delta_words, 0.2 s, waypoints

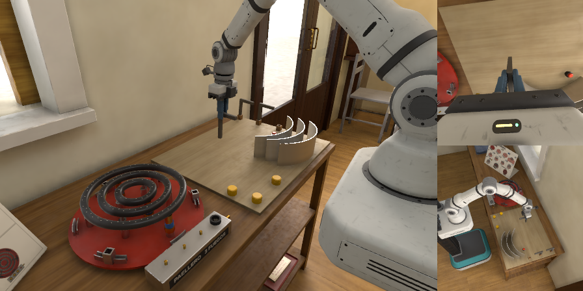R 14 364 955, -3 100 2, 63 0 78, 12. Base. Camera 535, 0 46 89, 100 0 0

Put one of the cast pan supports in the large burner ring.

R left 58 up 3 near 42 tipnear 1 close 12 B500500500
